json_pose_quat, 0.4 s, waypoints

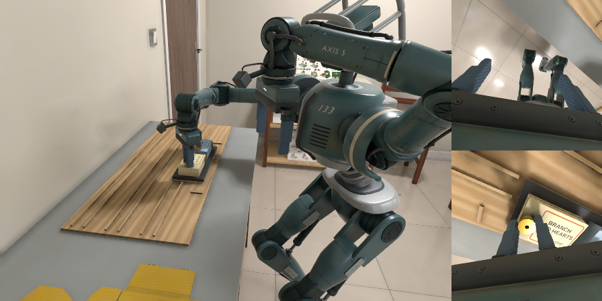R 488 -148 77, 0 0 -100, 22 -98 0, 27. L 357 215 309, 0 0 -100, 0 -100 0, 110. Base. Camera 618 759 560, -25 -87 -43, -96 27 2
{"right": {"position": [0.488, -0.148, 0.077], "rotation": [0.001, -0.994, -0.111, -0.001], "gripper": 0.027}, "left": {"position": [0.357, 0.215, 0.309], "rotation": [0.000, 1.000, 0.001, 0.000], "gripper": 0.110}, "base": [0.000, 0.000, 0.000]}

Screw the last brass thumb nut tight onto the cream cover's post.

{"right": {"position": [0.487, -0.148, 0.077], "rotation": [0.001, -0.944, 0.330, 0.000], "gripper": 0.000}}
